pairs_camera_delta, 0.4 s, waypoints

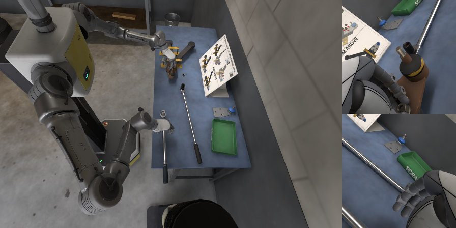R -49 97 955, -7 49 87, 97 -19 18, 43, tips 14 21 134, 25 81 135, 7 80 136, -11 81 131. L -18 -376 1287, -8 49 87, -85 -49 20, 8, tips 17 -38 134, 26 -64 135, 7 -61 135, -11 -44 67. Base. Camera 1025, 7 -50 -87

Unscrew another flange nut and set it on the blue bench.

R: position x=+0 y=+1 z=+0 grip=+1 thumb thumb_x=+0 thumb_y=-1 thumb_z=+0 middle middle_x=+0 middle_y=+0 middle_z=+0 ring ring_x=+0 ring_y=+0 ring_z=+0 | L: position x=+0 y=+2 z=-2 rotation rx=+4.2 ry=-25.9 rz=-46.8 grip=-8 thumb thumb_x=+0 thumb_y=-12 thumb_z=-4 index index_x=-2 index_y=+7 index_z=-2 middle middle_x=+0 middle_y=+5 middle_z=-2 ring ring_x=+0 ring_y=-1 ring_z=-4 | base forward=+0 left=+0 turn_left=+0.0
